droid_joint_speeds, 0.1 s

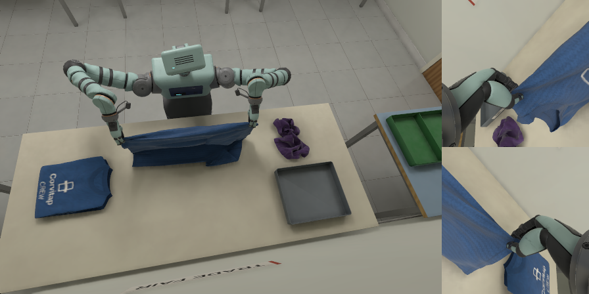R joints 50 121 -3 122 130 -83 67, 456 -320 248, -1 0 -100, 100 0 -1, 2, tips 14 34 103, 18 49 105, 5 49 105. L joints 82 98 -18 124 134 -116 91, 454 291 263, 0 0 -100, -100 0 0, 0, tips 15 -38 102, 17 -51 106, 5 -48 105. Torso joints 115. Base. Camera 957 3 1202, -38 12 -92, 16 99 6

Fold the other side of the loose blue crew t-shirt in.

[-0.83, 0.09, 0.55, -0.17, -0.13, 0.29, -0.15, 1.00, 0.000, 0.000, 0.000, 0.000, 0.000, 0.000, 0.000, 0.000, 0.000, -0.20, -0.24, 0.06, -0.04, -0.21, -0.07, 0.02, 1.00, 0.000, 0.000, 0.000, 0.000, 0.000, 0.000, 0.000, 0.000, 0.000, -0.008, 0.000, 0.000, 0.00]
